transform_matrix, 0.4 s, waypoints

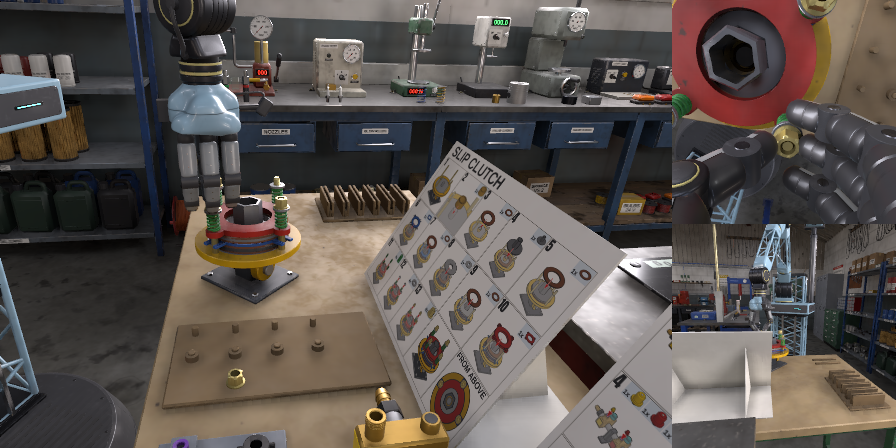R 609 56 1030, -1 1 -100, 56 -83 -1, 15, tips 0 -17 176, 30 10 177, 0 21 179, -30 10 176. Base. Camera 991 -570 1308, -24 88 -41, 96 28 4
matrix: 0.825 0.565 -0.005 0.609 0.565 -0.825 0.011 0.056 0.002 -0.012 -1.000 1.030; gripper: 0.015; thumb: 0.000 -0.017 0.176; index: 0.030 0.010 0.177; middle: 0.000 0.021 0.179; ring: -0.030 0.010 0.176
base: 0.000 0.000 0.000

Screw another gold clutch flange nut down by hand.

matrix: 0.968 -0.252 -0.008 0.609 -0.252 -0.968 0.010 0.058 -0.010 -0.007 -1.000 1.027; gripper: 0.000; thumb: 0.000 -0.011 0.173; middle: 0.000 0.010 0.176
